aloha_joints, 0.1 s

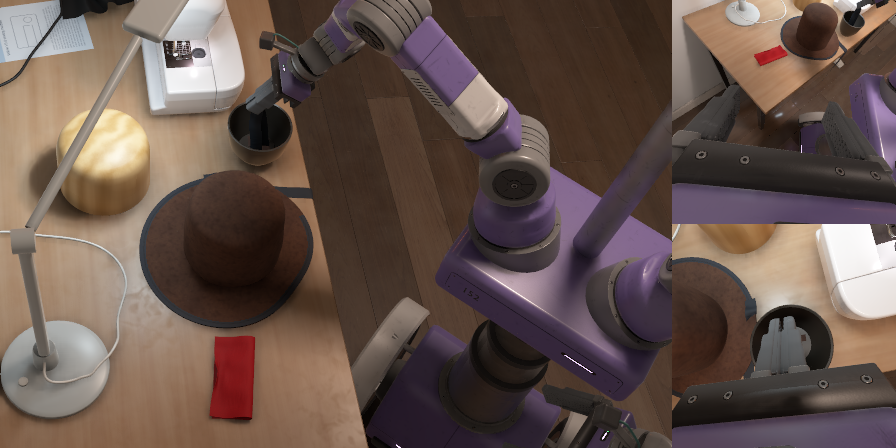R joints 64 29 -45 117 103 48 44, 43 -646 884, 38 -44 -82, -76 -65 0, 3. L joints -1 19 0 99 35 69 74, 434 51 1160, -5 -80 -60, -100 6 1, 94. Torso joints 237. Camera 1076 -68 2318, -53 -18 -83, -54 82 16
[-0.017, 0.323, 0.008, 1.732, 0.615, 1.207, 1.287, 1.00, 1.116, 0.509, -0.792, 2.045, 1.798, 0.841, 0.767, 0.03, 0.237]

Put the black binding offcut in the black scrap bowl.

[-0.017, 0.323, 0.008, 1.732, 0.615, 1.207, 1.287, 1.00, 1.163, 0.607, -0.757, 2.043, 1.906, 0.891, 0.668, 0.05, 0.237]
